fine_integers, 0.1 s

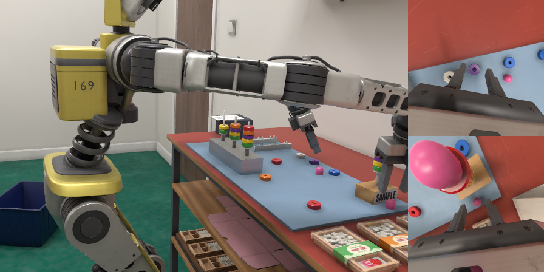R 569 -422 63, 6 18 -98, 94 -33 0, 43. L 623 -89 64, 38 -21 -90, -49 -87 0, 44. Base. Camera -208 -993 386, 43 87 -25, 90 -43 4
56873,-42172,6280,-24647,-17499,-2385,4278,62340,-8876,6378,28624,-7409,6497,4395,0,0,0

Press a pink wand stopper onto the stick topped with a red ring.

56918,-42193,4054,-24664,-17528,-2272,3893,62352,-8872,6384,28624,-7406,6497,4395,-2,-2,-2
